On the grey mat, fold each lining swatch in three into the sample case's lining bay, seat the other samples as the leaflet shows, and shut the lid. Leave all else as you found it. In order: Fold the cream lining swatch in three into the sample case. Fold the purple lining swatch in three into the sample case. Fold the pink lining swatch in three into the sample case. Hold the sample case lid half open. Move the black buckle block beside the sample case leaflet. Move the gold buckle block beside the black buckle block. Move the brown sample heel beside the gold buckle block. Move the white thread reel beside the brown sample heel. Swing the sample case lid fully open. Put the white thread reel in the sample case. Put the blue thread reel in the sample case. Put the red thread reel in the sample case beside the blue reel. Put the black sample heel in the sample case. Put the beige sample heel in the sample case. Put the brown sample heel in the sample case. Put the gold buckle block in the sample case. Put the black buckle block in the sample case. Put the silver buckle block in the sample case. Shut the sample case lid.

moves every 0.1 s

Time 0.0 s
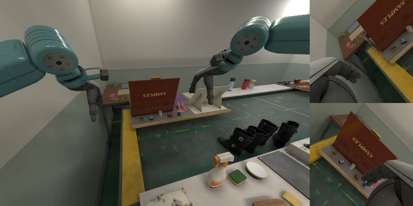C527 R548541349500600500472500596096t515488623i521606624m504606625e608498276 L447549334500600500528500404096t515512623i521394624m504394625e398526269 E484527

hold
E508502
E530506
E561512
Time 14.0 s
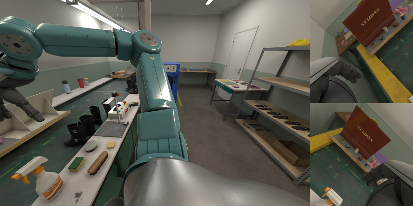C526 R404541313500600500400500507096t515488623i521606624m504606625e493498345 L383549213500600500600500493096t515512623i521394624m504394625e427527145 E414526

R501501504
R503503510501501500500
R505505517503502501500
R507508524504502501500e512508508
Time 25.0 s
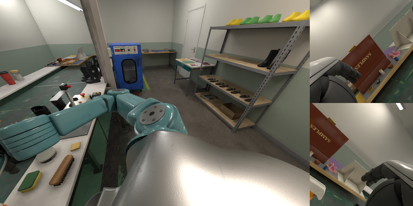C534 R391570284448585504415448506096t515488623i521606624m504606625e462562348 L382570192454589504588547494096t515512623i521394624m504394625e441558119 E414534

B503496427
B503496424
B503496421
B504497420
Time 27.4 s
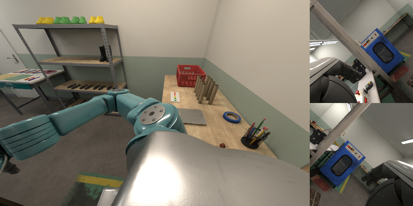C534 R391570284448585503415448506096t515488623i521606624m504606625e461562348 L382570191454588504588547494096t515512623i521394624m504394625e441558119 E414534

hold
hold
hold
E507502
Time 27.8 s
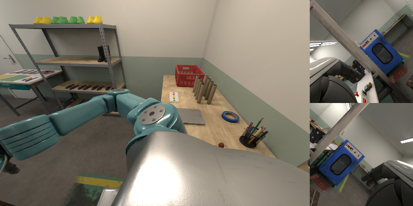C534 R391570284448585504415448506096t515488623i521606624m504606625e461562348 L382570192454588504588547494096t515512623i521394624m504394625e441558119 E414534

E529508
E560515
E593523
E619530
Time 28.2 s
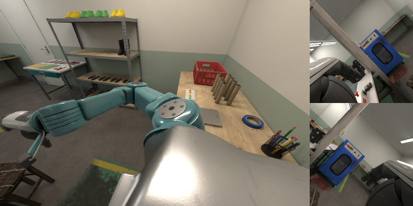C537 R406569306450585515418448524096t515488623i521606624m504606625e488560354 L377568218455588514585547475096t515512623i521394624m504394625e419557134 E426537

E633533
E634534
E621530
E595524
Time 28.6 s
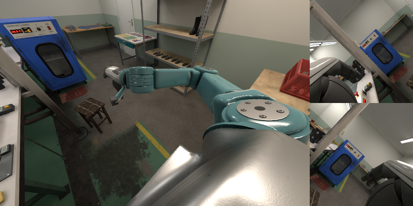C546 R463566347466585540444448565096t515488623i521606624m504606625e558557343 L391565289470588536558547433096t515512623i521394624m504394625e381554196 E459546

E560515
hold
hold
hold
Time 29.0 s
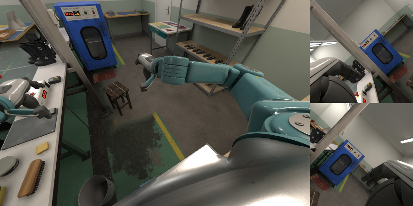C549 R488565353475585546459448575096t515488623i521606624m504606625e580556329 L405564311478588541543547423096t515512623i521394624m504394625e377553222 E471549

hold
hold
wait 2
B503500498
B510500494
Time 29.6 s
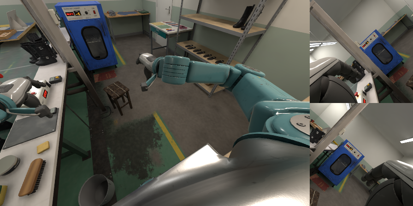C549 R488565353475585546459447575096t515488623i521606624m504606625e580557329 L406564311478588541543547423096t515512623i521394624m504394625e377553222 E471549

B519500489
B527499485
B535499481
B542499477
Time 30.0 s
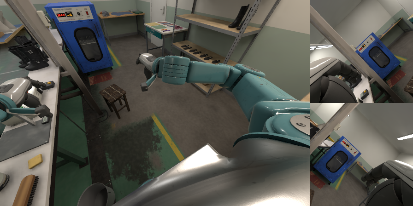C549 R488565353475585546459447575096t515488623i521606624m504606625e580556328 L406564311478588541543547423096t515512623i521394624m504394625e378553219 E471549

B548498474
B553497471
B558497468
B563497466
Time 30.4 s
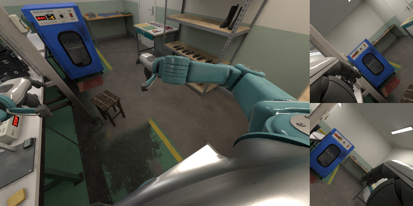C549 R488565353475585546459447575096t515488623i521606624m504606625e580556327 L406564311478588541543547423096t515512623i521394624m504394625e378553217 E471549

B566497464
B567497463
B568497462
B568497462
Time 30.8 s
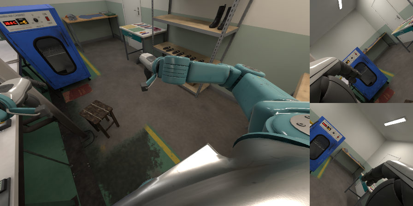C549 R488565353475585546459448575096t515488623i521606624m504606625e580556327 L406564311478588541543547423096t515512623i521394624m504394625e378553217 E471549

B567497463
B565497464
B562497466
B558497468
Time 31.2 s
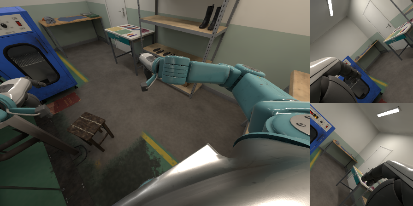C549 R488565353475585546459448575096t515488623i521606624m504606625e580556327 L406565311478589541543546423096t515512623i521394624m504394625e378553218 E471549

B553498471
B547498474
B540499478
B533499482
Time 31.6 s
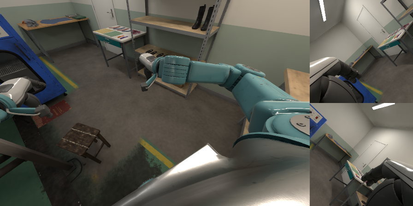C549 R488565353475585546459448575096t515488623i521606624m504606625e580556327 L406565311478589541543546422096t515512623i521394624m504394625e378553219 E471549

B526499486
B518499490
B510500494
hold
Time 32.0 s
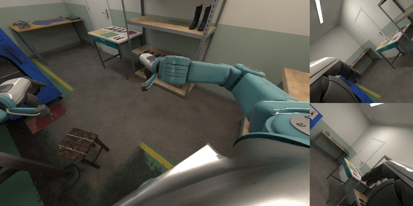C549 R488565353475585546459448575096t515488623i521606624m504606625e580556328 L406565311478589541543546422096t515512623i521394624m504394625e377553222 E471549

B504498500
B510495501
B516492500
B522490500
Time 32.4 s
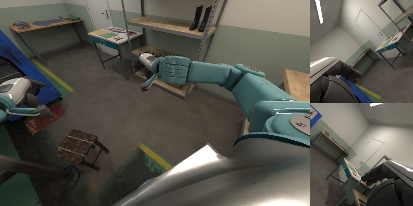C549 R488565353475585546459448575096t515488623i521606624m504606625e580556328 L406565311478588541543547423096t515512623i521394624m504394625e377553221 E471549

B527488500
B532485500
B537483499
B541481499
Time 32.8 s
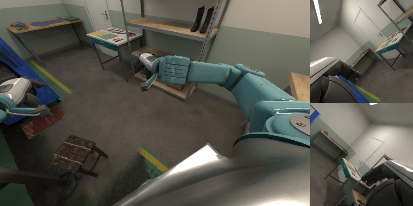C549 R488565353475585546459447575096t515488623i521606624m504606625e580556327 L406564311478588541543547423096t515512623i521394624m504394625e377553220 E471549

B545479500
B549477500
B552475500
B555474499
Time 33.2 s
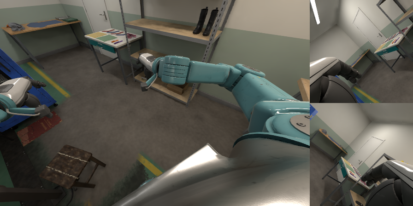C549 R488565353475585546459448575096t515488623i521606624m504606625e580556326 L406564311478588541543547423096t515512623i521394624m504394625e377553219 E471549

B558473499
B561472500
B562470500
B563470499
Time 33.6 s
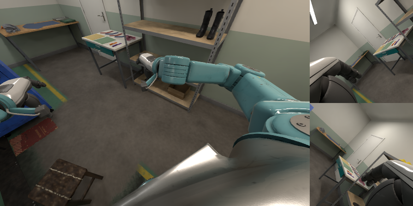C549 R488565353475585546459448575096t515488623i521606624m504606625e580556325 L406565311478588541543547423096t515512623i521394624m504394625e377553218 E471549

B564470499
B565470500
B565470500
B564470500
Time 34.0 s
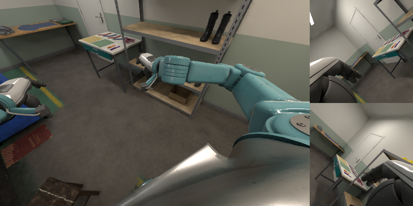C549 R488565353475585546459448575096t515488623i521606624m504606625e580556325 L406565311478588541543547423096t515512623i521394624m504394625e377553218 E471549

B562470499
B561471499
B559472500
B557473500
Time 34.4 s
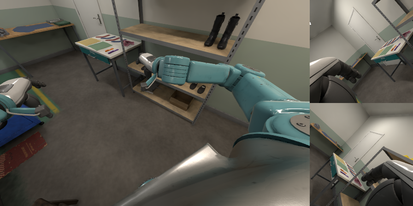C549 R488565353475585546459448575096t515488623i521606624m504606625e580556325 L406565311478589541543547423096t515512623i521394624m504394625e377553218 E471549

B554475500
B550477500
B546478500
B542480499
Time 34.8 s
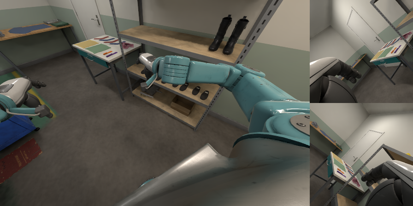C549 R488565353475585546459448575096t515488623i521606624m504606625e580556326 L406565311478589541543547423096t515512623i521394624m504394625e377553219 E471549

B538482499
B534484500
B529487500
B523489500
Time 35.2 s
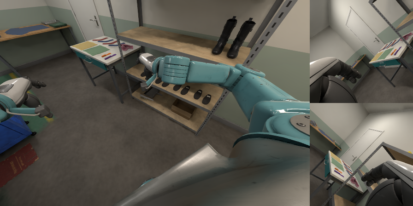C549 R488565353475585546459448575096t515488623i521606624m504606625e580556327 L406565311478589541543546423096t515512623i521394624m504394625e377553220 E471549

B518491500
B513494500
B507497500
B503499501
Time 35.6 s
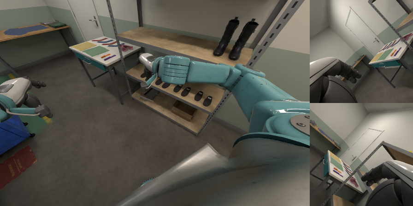C549 R488565353475585546459448575096t515488623i521606624m504606625e580556328 L406565311478589541543546423096t515512623i521394624m504394625e377553222 E471549

B506499504
B515497509
B525495515
B534494520
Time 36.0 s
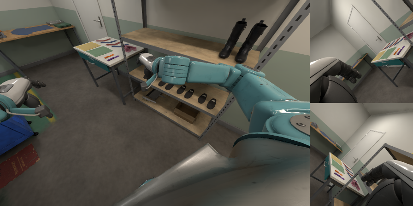C549 R488565353475585546459447575096t515488623i521606624m504606625e581556327 L406564311478588541543547423096t515512623i521394624m504394625e377553221 E471549

B541492525
B547491529
B553491533
B559490536
